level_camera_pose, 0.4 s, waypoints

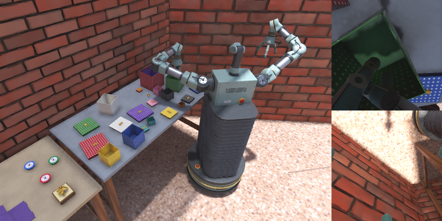R 857 810 1728, 0 100 0, -100 0 -9, 142, tips 0 -82 147, 71 41 147, -71 41 147. L 91 984 1694, 0 100 0, 42 0 91, 30, tips 0 -33 130, 13 -12 156, -16 -8 155. Base. Camera 1936, 0 64 77, 100 1 0
R714702682500600500400500491142t500500500i500500500m500500500 L523746673500600500542500591030t500500500i500500500m500500500 B500500500

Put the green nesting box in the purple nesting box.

L523746673500600500542500591037i507501501m495496500
